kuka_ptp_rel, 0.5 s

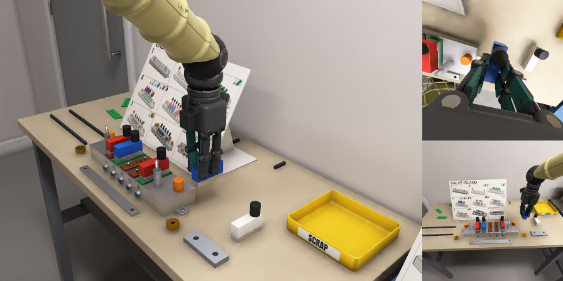R joints 142 38 21 107 -54 -56 24, 712 -331 128, 0 1 -100, 15 -99 -1, 21. Torso joints 605. Camera 322 -997 570, 47 76 -45, 85 -52 0

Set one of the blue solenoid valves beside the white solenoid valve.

PTP_REL {A1 -5.75, A2 2.24, A3 -2.27, A4 -4.04, A5 -2.68, A6 3.64, A7 -3.92}
GRIP(0.5)
